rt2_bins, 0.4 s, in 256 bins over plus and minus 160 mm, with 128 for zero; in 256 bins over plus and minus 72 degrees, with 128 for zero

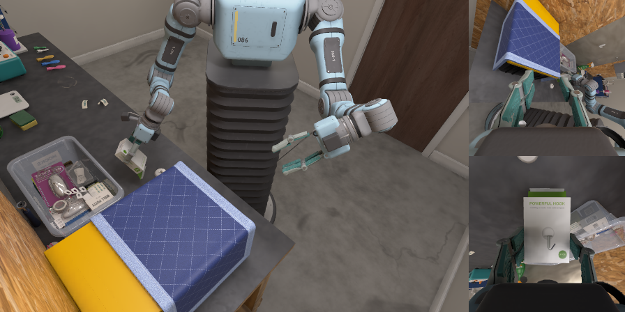R 271 -416 139, 11 -55 -83, 99 1 12, 74. L 501 52 376, 7 -83 -55, -47 -52 72, 48. Camera 995 -114 902, -68 6 -73, 2 100 6

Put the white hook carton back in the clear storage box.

0 136 130 153 135 106 111 108 128 128 128 128 128 128 153
